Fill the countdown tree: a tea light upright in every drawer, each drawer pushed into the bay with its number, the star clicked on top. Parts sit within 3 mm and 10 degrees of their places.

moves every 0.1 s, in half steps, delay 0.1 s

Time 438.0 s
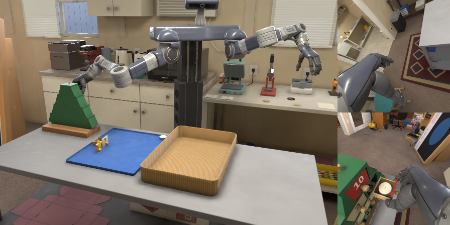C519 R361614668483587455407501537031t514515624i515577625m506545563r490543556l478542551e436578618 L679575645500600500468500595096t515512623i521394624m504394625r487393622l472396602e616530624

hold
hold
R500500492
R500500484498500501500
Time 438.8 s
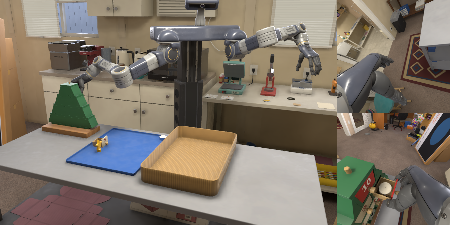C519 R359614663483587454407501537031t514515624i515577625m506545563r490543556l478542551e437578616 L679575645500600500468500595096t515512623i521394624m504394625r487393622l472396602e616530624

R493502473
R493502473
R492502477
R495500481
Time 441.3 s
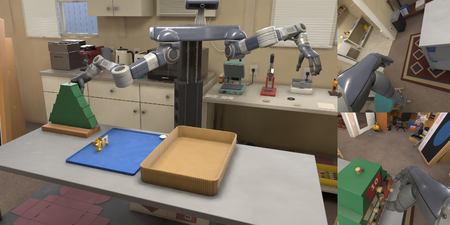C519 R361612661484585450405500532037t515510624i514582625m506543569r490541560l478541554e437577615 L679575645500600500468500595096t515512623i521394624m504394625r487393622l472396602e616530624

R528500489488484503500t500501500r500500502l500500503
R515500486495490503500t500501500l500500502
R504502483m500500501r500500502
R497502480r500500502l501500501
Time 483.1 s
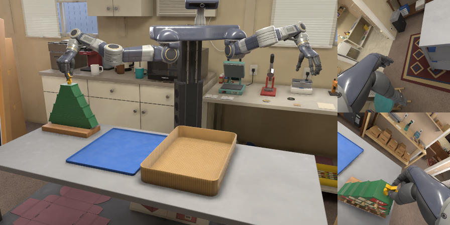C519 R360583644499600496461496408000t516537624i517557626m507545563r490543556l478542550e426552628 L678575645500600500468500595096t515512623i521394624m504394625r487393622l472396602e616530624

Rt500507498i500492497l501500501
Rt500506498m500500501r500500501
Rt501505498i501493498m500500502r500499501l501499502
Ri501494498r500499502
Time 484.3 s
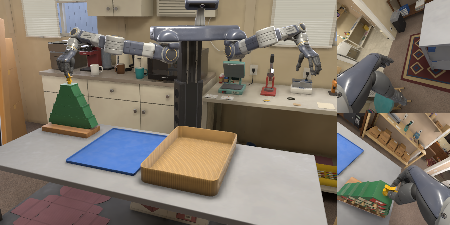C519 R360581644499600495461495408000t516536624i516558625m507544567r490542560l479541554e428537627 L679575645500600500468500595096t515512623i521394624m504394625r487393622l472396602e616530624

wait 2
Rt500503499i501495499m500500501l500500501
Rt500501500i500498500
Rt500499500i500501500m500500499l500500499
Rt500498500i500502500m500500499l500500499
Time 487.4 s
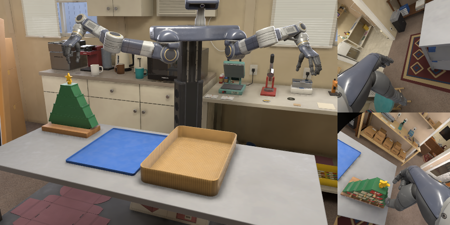C519 R365564657500600494452495412028t515517624i515577625m506543574r490540566l478539560e425537634 L679575645500600500468500595096t515512623i521394624m504394625r487393622l472396602e616530624

R516524537495536495500e503496495
R518526537495536495500e501498498
R518526537495536495500e498506501
R516526539495536495500e500502500
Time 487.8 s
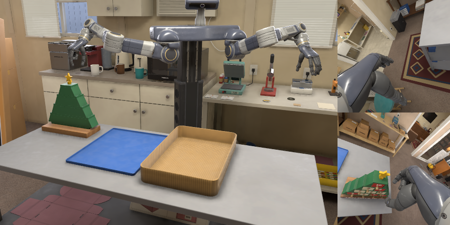C519 R368569665501599489429493430028t515517624i515577625m506543574r490540566l478539560e426537631 L679575645500600500468500595096t515512623i521394624m504394625r487393622l472396602e616530624

R516526539495536495500e501496502
R518524537495536495500
R518524537495536495500
R516526537495536495500
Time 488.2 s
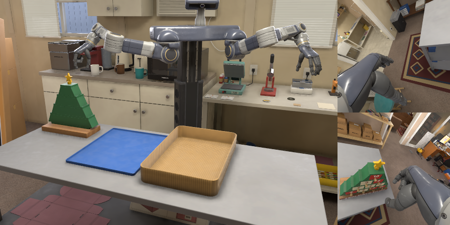C519 R372575674501599484412493453028t515517624i515577625m506543574r490540566l478539560e426537630 L679575645500600500468500595096t515512623i521394624m504394625r487393622l472396602e616530624

R516526537497536495500
R518526537497536495500
R518526537495536497500e497504505
R516526537495536497500
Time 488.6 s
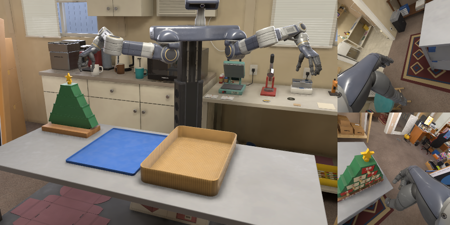C519 R376582684499598479402495483028t515517624i515577625m506543574r490540566l478539560e426540630 L679575645500600500468500595096t515512623i521394624m504394625r487393622l472396602e616530624

R516524537495536495500
R517524535495534495500
R514522531497530497500
R513518526497526497500
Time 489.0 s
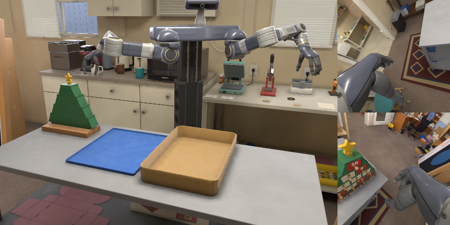C519 R378586691496597476400498506028t515517624i515577625m506543574r490540566l478539560e425542631 L679575645500600500468500595096t515512623i521394624m504394625r487393622l472396602e616530624

R511514520497522497500
R508512516498518499500
R506508509499510498500
hold
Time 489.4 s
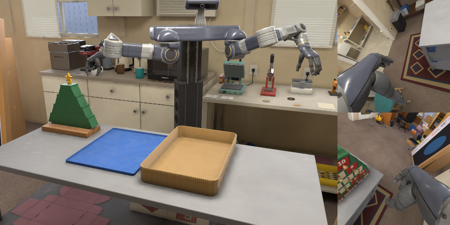C519 R380589695494596474402500522028t515517624i515577625m506543574r490540566l478539560e425544631 L679575645500600500468500595096t515512623i521394624m504394625r487393622l472396602e616530624

R501500498500500500500
hold
hold
hold
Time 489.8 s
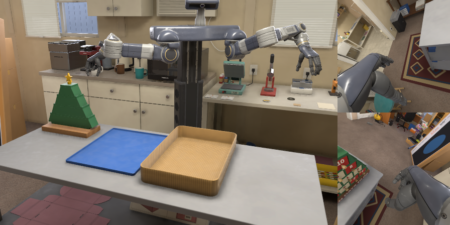C519 R380589696494596474403500522028t515517624i515577625m506543574r490540566l478539560e425545631 L679575645500600500468500595096t515512623i521394624m504394625r487393622l472396602e616530624

hold
hold
hold
hold
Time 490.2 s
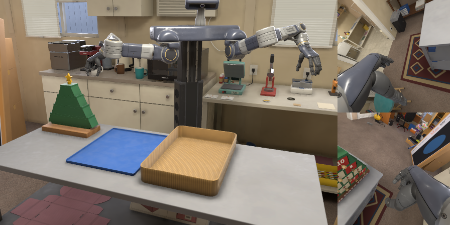C519 R380589696494596474402500522028t515517624i515577625m506543574r490540566l478539560e425545631 L679575645500600500468500595096t515512623i521394624m504394625r487393622l472396602e616530624

done
